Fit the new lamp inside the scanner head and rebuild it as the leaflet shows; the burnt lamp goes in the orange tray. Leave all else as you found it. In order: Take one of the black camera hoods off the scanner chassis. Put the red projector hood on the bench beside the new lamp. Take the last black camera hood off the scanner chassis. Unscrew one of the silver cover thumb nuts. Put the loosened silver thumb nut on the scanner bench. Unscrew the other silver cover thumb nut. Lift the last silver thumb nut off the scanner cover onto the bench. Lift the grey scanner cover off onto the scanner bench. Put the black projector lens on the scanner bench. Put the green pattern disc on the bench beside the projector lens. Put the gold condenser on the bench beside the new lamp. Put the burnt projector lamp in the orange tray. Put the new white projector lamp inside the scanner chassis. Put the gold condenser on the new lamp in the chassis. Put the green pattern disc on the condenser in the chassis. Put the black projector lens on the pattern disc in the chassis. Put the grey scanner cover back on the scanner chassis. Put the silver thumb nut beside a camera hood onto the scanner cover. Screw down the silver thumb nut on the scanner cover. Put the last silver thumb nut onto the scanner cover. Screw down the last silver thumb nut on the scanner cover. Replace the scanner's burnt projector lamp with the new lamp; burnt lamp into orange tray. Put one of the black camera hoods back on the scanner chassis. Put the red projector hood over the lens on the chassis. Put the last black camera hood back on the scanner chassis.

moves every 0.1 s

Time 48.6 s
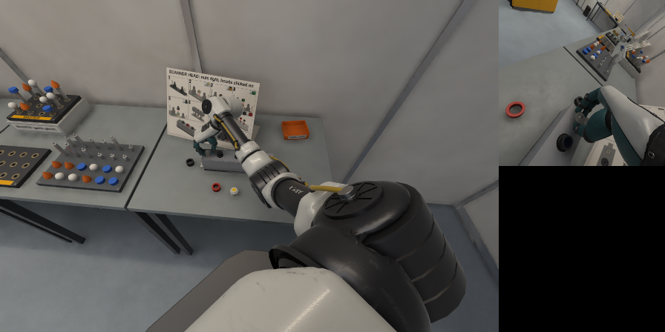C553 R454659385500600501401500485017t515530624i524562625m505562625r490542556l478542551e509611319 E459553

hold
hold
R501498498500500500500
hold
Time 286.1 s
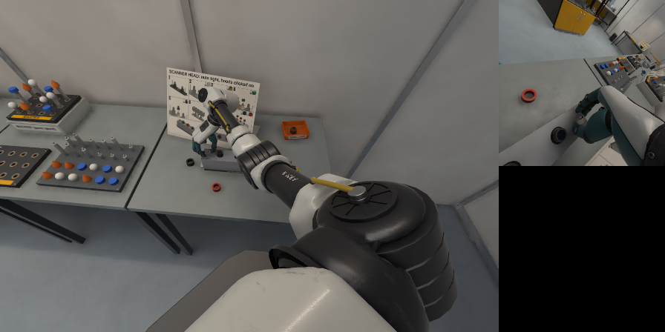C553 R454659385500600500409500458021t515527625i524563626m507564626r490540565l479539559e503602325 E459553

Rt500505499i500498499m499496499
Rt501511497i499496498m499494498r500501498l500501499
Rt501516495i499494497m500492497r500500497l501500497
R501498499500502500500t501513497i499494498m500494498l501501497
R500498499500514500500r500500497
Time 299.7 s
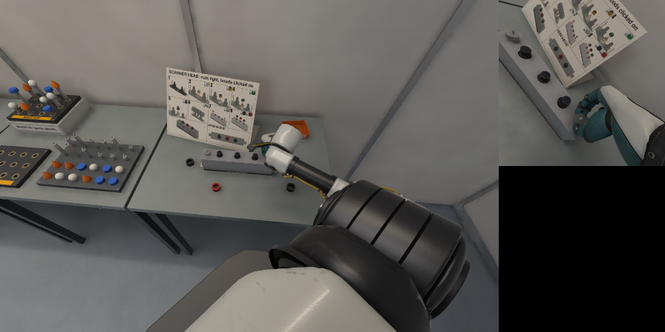C553 R514659379500600500477500597017t515530624i524561625m506563626r490540563l479539557e574612296 E459553

R500498500501517500500r500500497l501501497
R500498500500531500500r500500497
R500499500500543500500t502519494r500500497l500500498
R500499500500549500500t504522493i497490497m500489495r500500497l500500498
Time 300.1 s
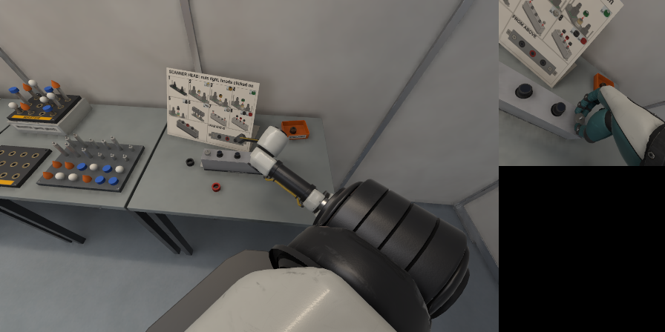C553 R514659380499600500525500597016t510531624i525560625m506563626r490540560l479540554e560623292 E459553

R500498500500548499500t508524491i497489496m500487494l500500498
R500498499500530499500t511527490i497487495m500486493r500501498l500501498
Rt513526490m499487494
R499498499500502499500t515526490l500501499
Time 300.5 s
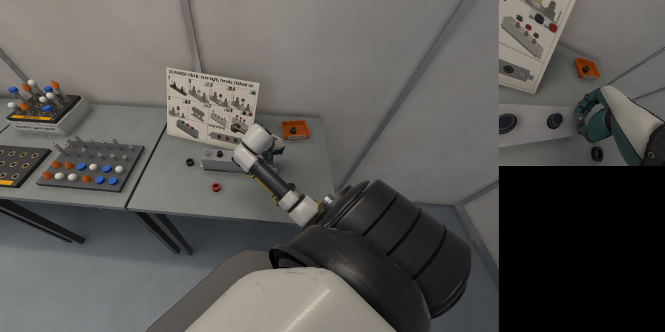C553 R514659379500600500558500582014t507532623i525560625m506561625r491541557l479541552e544628293 E459553

Rt516526490r499501499l500501499
hold
Rt513519494i497489496m500490496r500501499
Rt504507499i499496499m500497499r501500500
Rt500499500i500501500m500501500l500499500
Rt500497500i500503500m500503500r500499501
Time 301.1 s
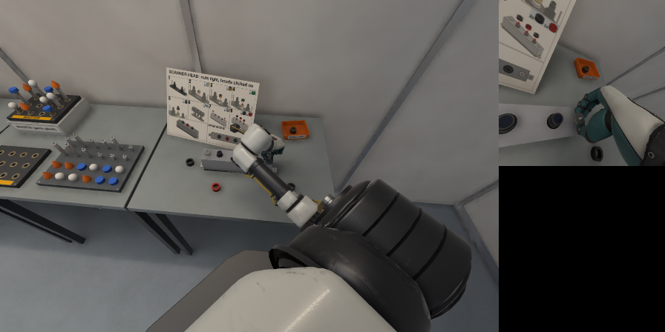C553 R514659379501600500558500582016t507531623i525561625m506562626r491541557l478541551e543628293 E459553

Rt501496500i500505500m500505500
Rt505486500i499515500m500514499r500499502l501498502
Rt506488501i499512500m500512500r500499506l501499505
Rt506492501m500507500
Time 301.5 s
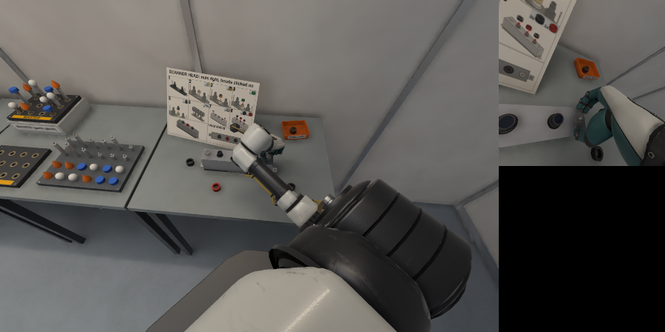C553 R514659379500600500558500581040t511519624i525574625m506575625r491540560l479539554e543629293 E459553

Rl500500503
Rt502500500r499500502l500500502
Rm501500500r499500502
Rr500500502l500500502
R500496499
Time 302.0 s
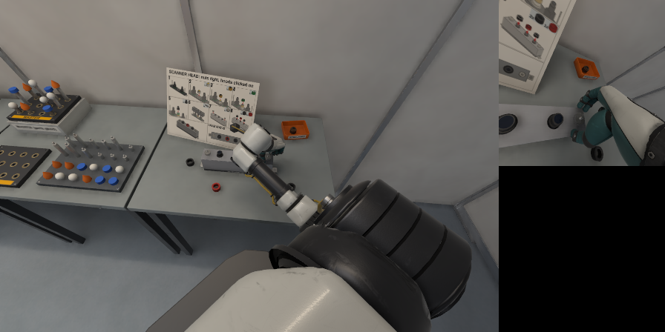C553 R514659379500600500558500581043t514517624i524576625m507576625r490540565l478539558e543628293 E459553

R502491497r500501501l500500502
R505488493
R514491484
R525498474
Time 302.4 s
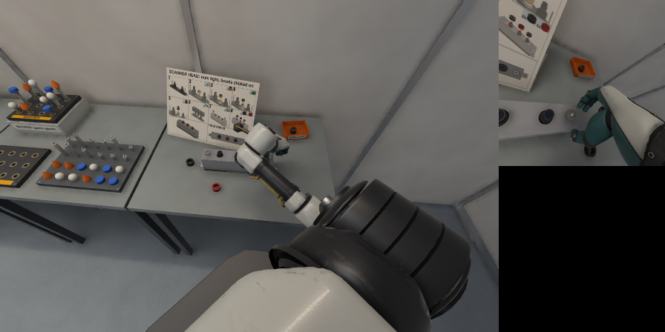C553 R519656375501600500558500581044t514517624i524576625m507576625r490540566l478539560e548627292 E459553

R531505467
R532510465
R532516465
R529520468
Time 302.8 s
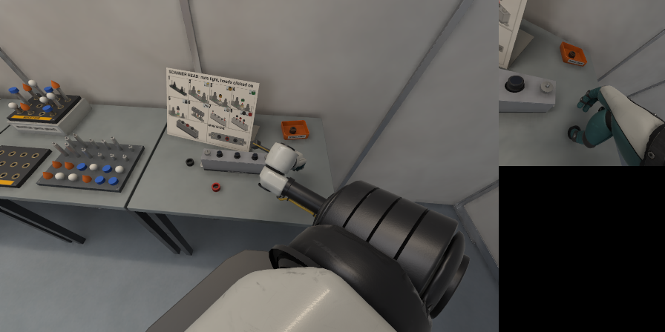C553 R532662361501600500558499581044t514517624i524576625m507576625r490541566l478539560e571620283 E459553

R520522477
R512521486
R504514495500500500500
R500506499
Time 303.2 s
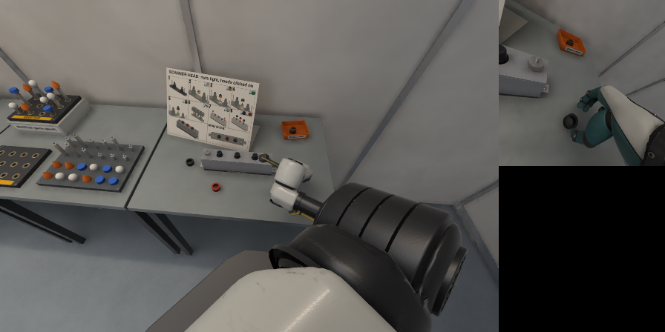C553 R537669356500600500558500581044t514517624i524576625m507576625r490541566l478539560e578616277 E459553

hold
hold
hold
R499507500
R498516501
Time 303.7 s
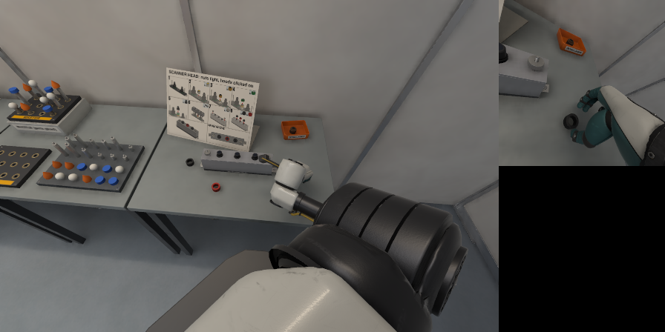C553 R537671356500600500558500581044t514517624i524576625m507576625r490541566l478539560e577617276 E459553

R498519500
R498516500
R499510500
R499504500
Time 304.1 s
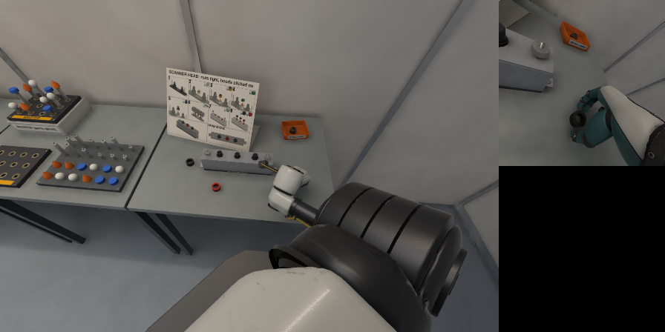C553 R537678356500600500558500581044t514517624i524576625m507576625r490541566l478539560e573621273 E459553

hold
hold
R499499500
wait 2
Rt501505500i499495500m500495500
hold
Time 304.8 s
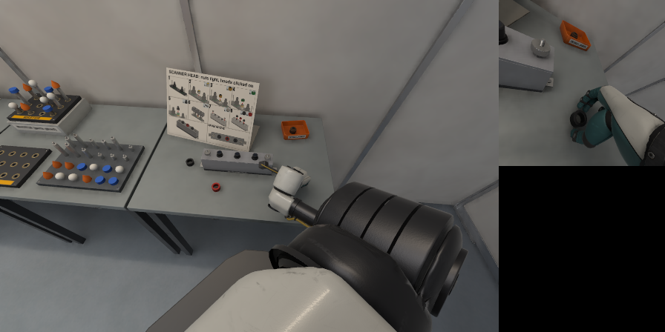C553 R537678356500600500558500581041t515518624i524575625m507575625r490541566l478539560e573621272 E459553

Rt500505500i500495500m500495500
Rt500504500i500496500m500495500
Rt500504500i500496500m500495500
Rt500504500i500496500m500495500
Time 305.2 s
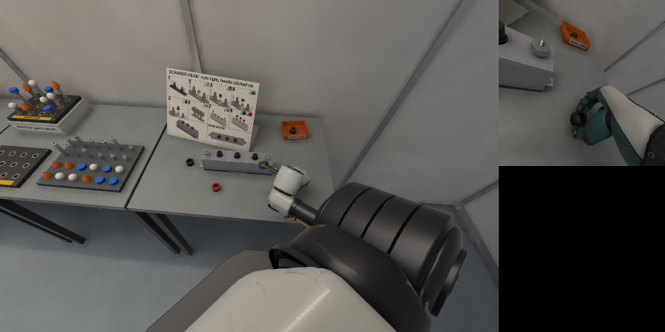C553 R537678356500600500558500581030t515523624i524569625m507568625r490541566l478539560e573621273 E459553

Rt500501500i500501500m500499500
Rt501511498i499496499m499495498r500500499l501500499
Rt502522494i499491498m499491496r500500497l501500497
Rt503529490i498486496m499486494
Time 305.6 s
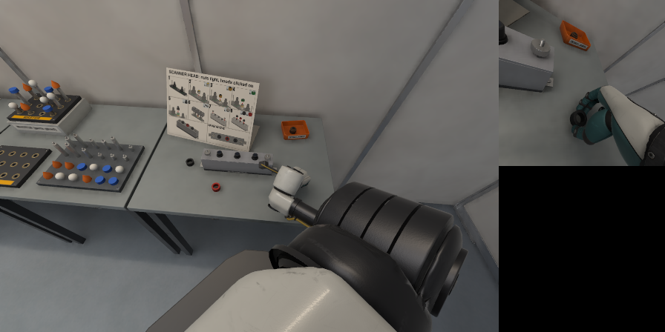C553 R537678356500600500558500581027t515526624i523568625m506567625r490540565l479539558e573621273 E459553

R497491500t502527491r500500497l501500497
R495476502t501520494i499488497m500489496r500500497
R489463507t501518495i499489497l500500498
R480457513t501520494i499488497r500500497l500500498
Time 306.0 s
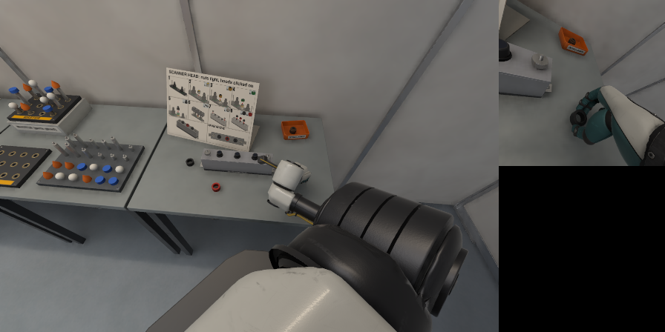C553 R535670357500600501558500581026t516526624i524568625m506567625r490540561l479540555e575619276 E459553

R471459519t501521494l500500498
R464466524t501524493i498487497m500488496r500501497l500501498
R459472527t501522493i498488497m500489496l500501498
R457478528t501519494i499490497m499490497r500501498l500501498
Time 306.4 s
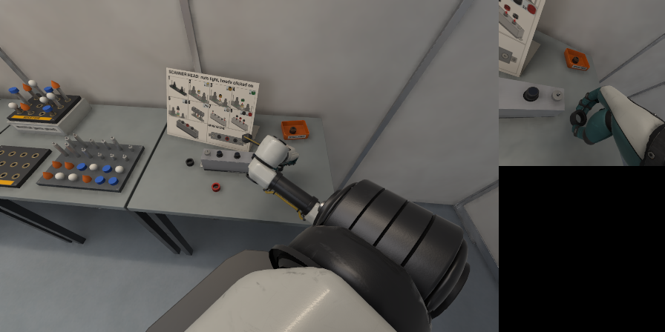C553 R522655367500600500558500581026t515526624i524567626m507567625r490541558l479540553e558626286 E459553

R456483529r500501498
R456487530l500501499
R463493524t501521494i498489497m500490496r499501499
R474501516t501520494i498490497r499502499
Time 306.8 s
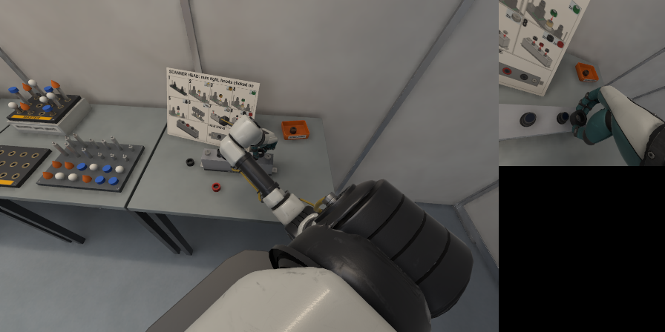C553 R505650378500600500558500581026t515526624i524567625m506566625r490542556l478542551e531629294 E459553

R487505508t501523493i498489497m500489496
R496503502t501520494i499490497m500490496r500501500
R500500499
hold
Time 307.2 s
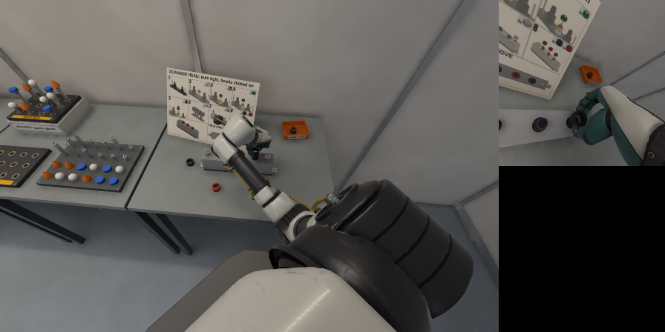C553 R501652381500600500558500581026t515526624i524567625m506566625r490543556l478542551e527629295 E459553

hold
R499499499
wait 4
R500498499
hold
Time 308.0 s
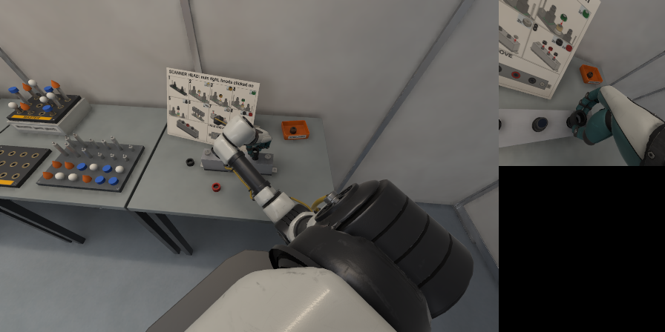C553 R501652381500600500558500581026t515525624i524567625m506566625r490543556l478542551e527629295 E459553

R500498498
hold
R500498499
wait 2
R500501499
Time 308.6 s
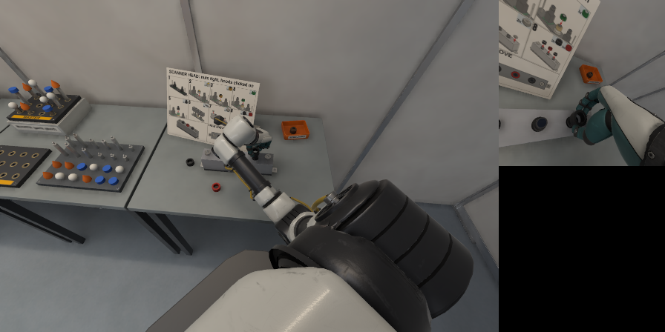C553 R502652381500600500558500581026t515525624i524567625m506566625r490543556l478542551e527629295 E459553

R501503499
R501505498
R500506498
R500507499
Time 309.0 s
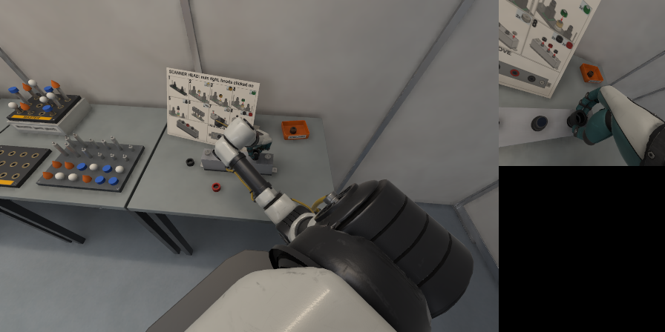C553 R502655380500600500558500581026t515525624i524567625m506566625r490543556l478542551e528630294 E459553

R500507499
R499507499
R499507499
hold
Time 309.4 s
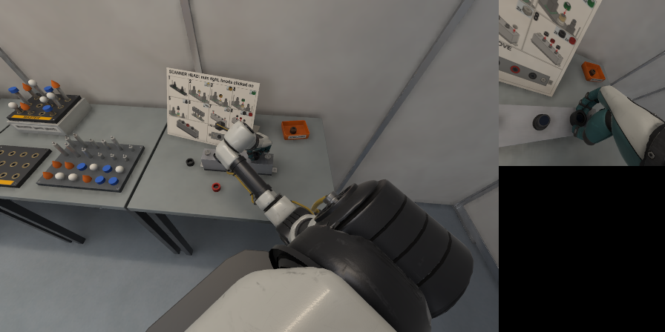C553 R502658381500600500558499581026t515525624i524567625m506566625r490543556l478542551e528630293 E459553

Rt501522494
Rt502525492i498489497m500489496
Rt502527491i498487497m499488496
Rt502529490i498487496m499487495
R500498499
R500496499
R500495499t502525492i499488497m500488496
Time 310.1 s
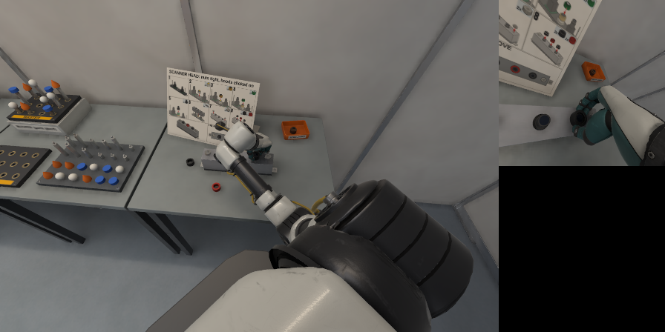C553 R502658380500600500558500581026t514526624i523567625m506566625r490543556l478542551e528630293 E459553

Rt502521494i499490498m500490497
Rt502524493i499488497m500489496
Rt502527491i498487496m500488495
Rt503529490i498486495m500487494
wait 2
R499498499t501515496i499493498m499493497
R499499499t499500500i500500501m499500500
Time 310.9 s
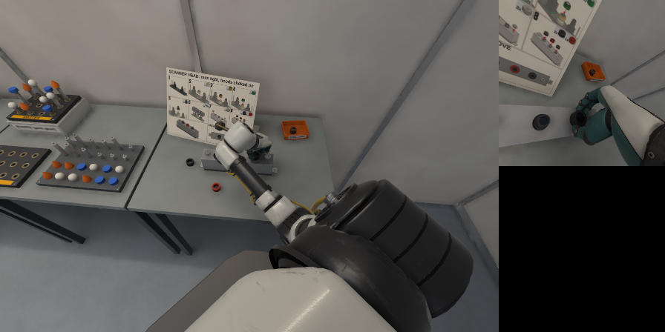C553 R502658380500600500558499581027t515525624i524567625m506566625r490543556l478542551e528630293 E459553

Rt500498500i500502500m500502500
R499496499500499500500t500496500i500504500m501504500
R498484498500493500500t500492500i500509500m501509500r500499502l500499501
R495471496500486500500t500494500i500508500m500509500r500496504l501497503
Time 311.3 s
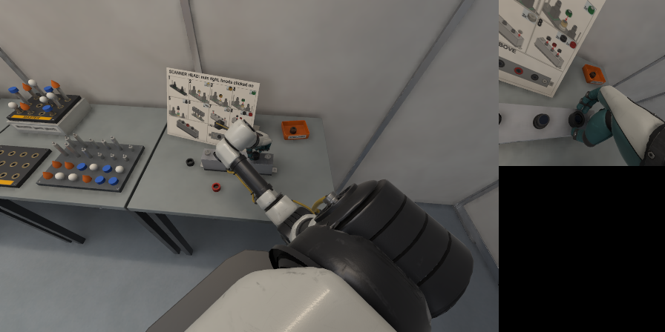C553 R501654380500600501552499585040t514519625i524574626m507574626r490542557l478541552e529630293 E459553

R486467490499477500500t501497500i500504500m499505500r500499505l500499504
R476471484499470500500r500499503l500499503
R468480480500466500500m500499500r500500502l500500502
R465490478500465500500r500500502l501500502
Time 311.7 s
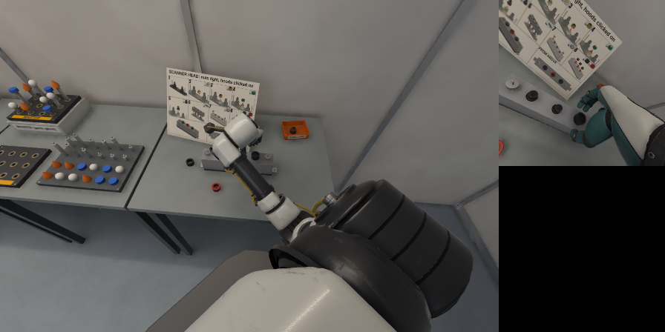C553 R491644374500600500512499599044t515517624i524576626m506576626r490541561l478539556e529631291 E459553

R465499478500464500500r500500502
R467505480500464500500r500500502l501500502
R467510480499464500500t500501500r500500502l500500502
R469514481499465500500r500500502
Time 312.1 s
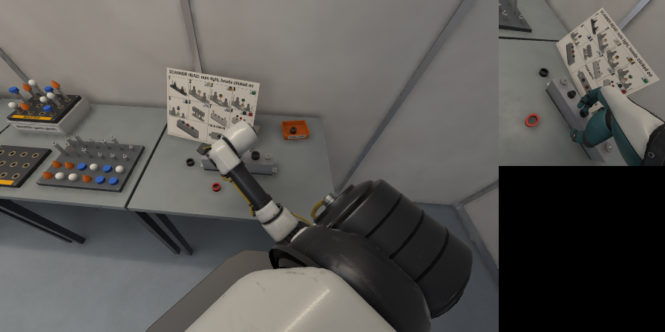C553 R477647366501600500460500592044t515518624i524576626m507576626r490541564l479539558e527633285 E459553

R470519481499464501500r500500502l500500502
R471524482499464501500
R474530483500464500500
R477535486500465500500
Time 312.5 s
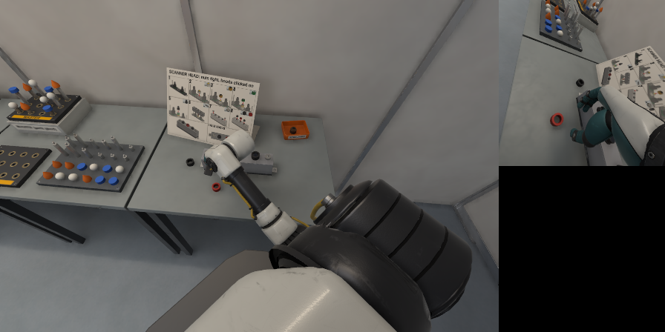C553 R466658359501600501420500560043t515518624i524576626m507576626r490541566l478539560e527633283 E459553

R484537490499470501500
R491533495499477501500
R497522497499487500500
R499509499
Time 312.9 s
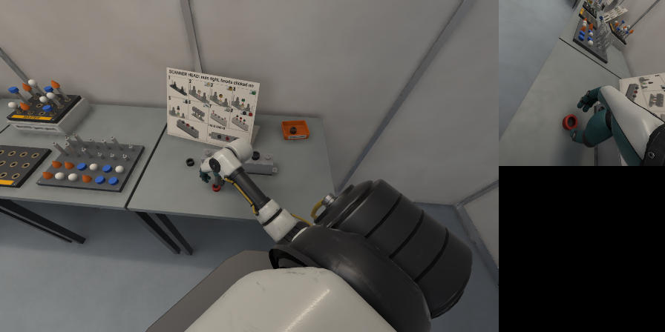C553 R462669357500600500406500535043t515518624i524576626m507576626r490541566l478539560e528633285 E459553

R500501499
hold
hold
hold
R501508498
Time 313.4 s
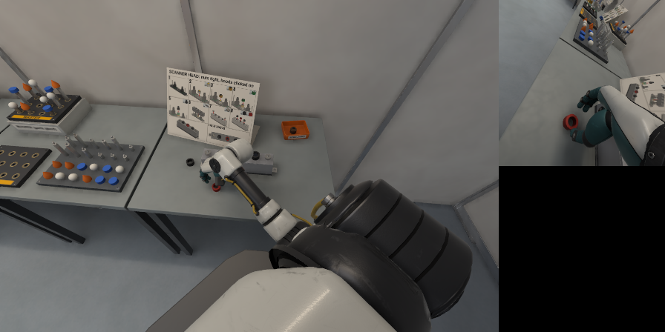C553 R462669357500600500406500535043t515518624i524576626m507576626r490541566l478539560e528633285 E459553

R502516497
R501519497
R500516499
R499510499
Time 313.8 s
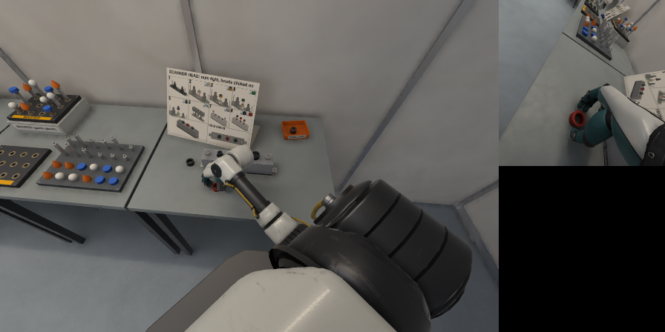C553 R463677356500600500406501535043t515518624i524576626m507576626r490541566l478539560e528633283 E459553

R499503500
hold
R500499499
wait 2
Rt500505500i500494500m500495500
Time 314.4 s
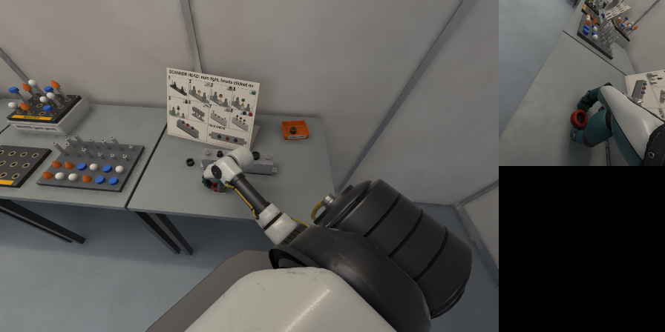C553 R463678356500600500406500535043t515518625i524576626m507576625r490541566l478539560e528633283 E459553

hold
Rt500505500i500494500m500495500
Rt500504500i500494500m500495500
Rt500504500i500494500m500495500
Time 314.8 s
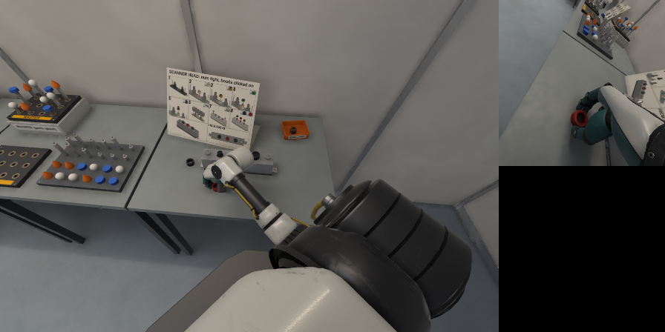C553 R463678356500600500406500535030t515524625i524568626m507569626r490541566l478539560e528633283 E459553

Rt500505500i500496500m500495500
Rt500502499m500499499
Rt501513497i499493498m499495498r500500499l500500499
Rt502523493i498488496m499490496r500500497l501500497
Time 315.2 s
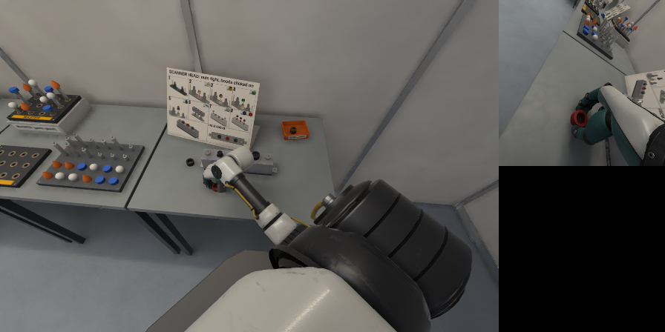C553 R463678356500600500406500535027t515525624i524567626m506567625r490541565l478539559e528633283 E459553

Rt503529490i498484495m499487495
R501491501501502500500t502528490r500500497l501501497
R502476503501507500500m500487494r500500497
R507463510500514500500m500487495l500500498
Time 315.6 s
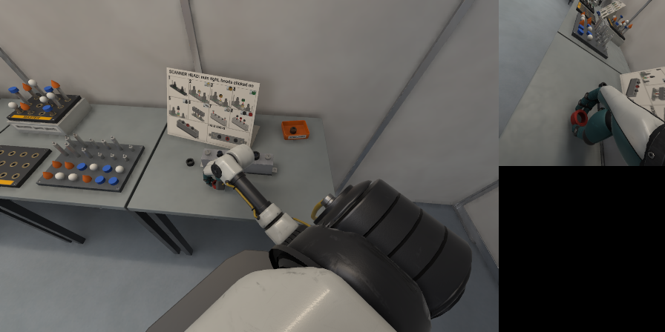C553 R464672357500600500409500542025t515526624i525566626m506566625r490541561l479540555e529633283 E459553

R515457518500520500500i497484495r500500497l500500498
R522459526500525500500
R526464532500527500500r500501497l500501498
R529469536500527500500
